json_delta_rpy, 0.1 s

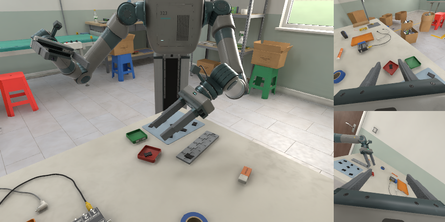R 557 -400 1066, 76 64 -14, 63 -66 41, 128. L 735 -86 892, 29 -78 -55, -94 -34 -1, 64. Camera 1279 -92 1245, -88 4 -47, 4 100 1

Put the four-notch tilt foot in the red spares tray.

{"left": {"position": {"x": -0.5, "y": 0.5, "z": 0.5}, "grip": 0.52}}
